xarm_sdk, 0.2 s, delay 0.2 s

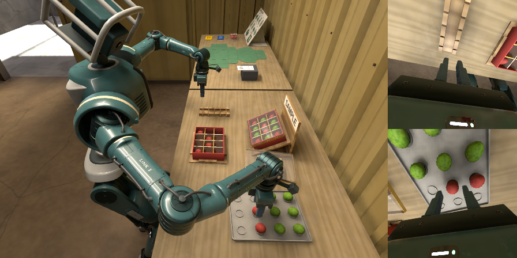R 486 -360 50, -1 0 -100, -26 -97 1, 47. L 419 297 140, -1 -1 -100, -24 -97 1, 20. Base. Camera 224 -758 746, 10 78 -62, 99 -16 -4
right.set_servo_cartesian([486.1, -360.3, 50.3, 179.6, 0.8, -15.0])
right.set_gripper_position(367)
left.set_servo_cartesian([419.0, 296.9, 140.0, 179.5, 0.3, -14.1])
left.set_gripper_position(153)
base.move(0.0, 0.0, 0.0)

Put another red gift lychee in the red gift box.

right.set_servo_cartesian([485.9, -360.3, 36.8, 179.6, 0.7, -15.0])
left.set_servo_cartesian([419.2, 297.0, 139.9, 179.5, 0.3, -14.1])
base.move(-0.1, 0.2, 0.0)
